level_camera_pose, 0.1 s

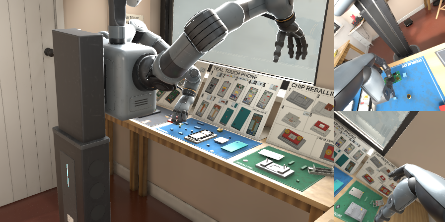R 422 230 1316, 0 100 0, 75 -1 66, 96, tips 17 -13 122, 29 106 123, 6 107 125, -18 107 121. L 79 626 1682, 3 100 6, 46 -7 89, 1, tips 17 -33 108, 25 -58 110, 6 -44 66, -13 -41 58. Base. Camera 667, 1 32 95, 100 -3 0
R605558579500600500575499566096t500500500i500500500m500500500r500500500 L520657671503600506546493589001t500500500i500500500m500500500r500500500 B500500500

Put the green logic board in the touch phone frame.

L533656666504600505551493586000t501495498i500504497m500500501
